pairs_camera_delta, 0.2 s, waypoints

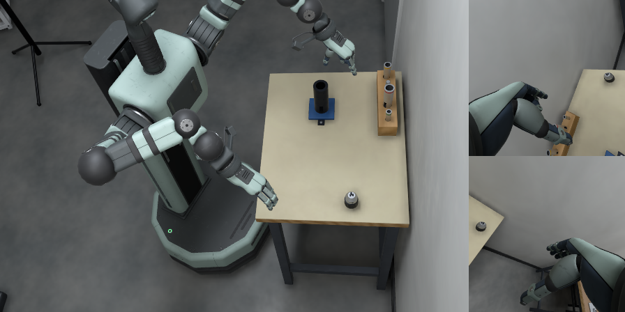R 57 91 1372, 16 51 85, 85 37 -38, 81, tips 13 -10 103, 18 89 104, 3 90 105, -11 90 102. L 301 -250 1542, 16 51 85, -85 -36 38, 53, tips 13 7 104, 13 -81 106, 5 -37 63, -9 -34 56. Base. Camera 1611, -16 -51 -84

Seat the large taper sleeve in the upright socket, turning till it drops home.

R: position x=+0 y=+0 z=+0 rotation rx=-0.1 ry=+0.0 rz=+0.0 | L: position x=+32 y=+1 z=+32 rotation rx=+0.2 ry=+0.5 rz=+0.9 grip=-13 thumb thumb_x=+0 thumb_y=-11 thumb_z=-8 index index_x=+0 index_y=+8 index_z=-11 middle middle_x=+0 middle_y=+0 middle_z=+0 ring ring_x=+0 ring_y=+0 ring_z=+1 | base forward=+0 left=+0 turn_left=+0.0
